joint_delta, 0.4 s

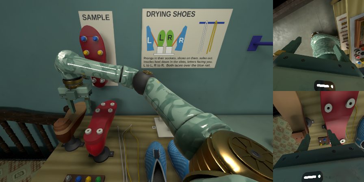R joints 114 37 -83 75 141 -131 139, 612 -252 988, 1 0 -100, -79 -61 0, 59. L joints 83 50 -105 141 86 -98 125, 313 177 724, 0 0 -100, 0 -100 0, 110. Torso joints 201. Base. Head -55 25. Camera 182 -76 1266, 52 -74 -42, -82 -57 0

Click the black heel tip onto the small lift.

R492696526638551440331500 L501500500501501499502500 B500500500
